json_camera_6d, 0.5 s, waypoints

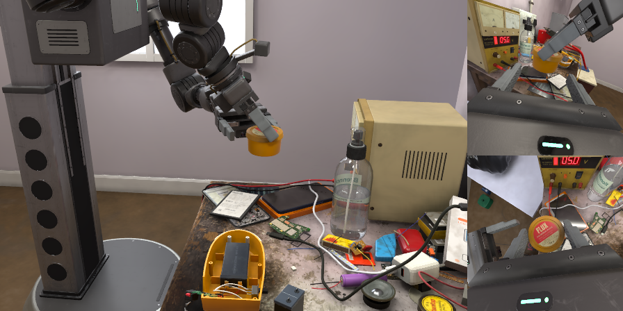R 64 -55 866, 60 71 38, 14 37 -92, 71. L 43 -49 939, 28 41 -87, -96 11 -25, 90. Camera 412, 0 -93 -38
{"right": {"position": [0.064, -0.055, 0.866], "rotation": [0.788, -0.604, -0.121, 0.142, 0.369, -0.919], "gripper": 0.071}, "left": {"position": [0.043, -0.049, 0.939], "rotation": [0.008, -0.907, -0.422, -0.961, 0.110, -0.255], "gripper": 0.090}}

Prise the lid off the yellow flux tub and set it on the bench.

{"right": {"position": [0.064, -0.055, 0.866], "rotation": [0.788, -0.604, -0.121, 0.142, 0.369, -0.919], "gripper": 0.061}, "left": {"position": [0.055, -0.031, 0.899], "rotation": [0.009, -0.906, -0.422, -0.961, 0.110, -0.256], "gripper": 0.090}}
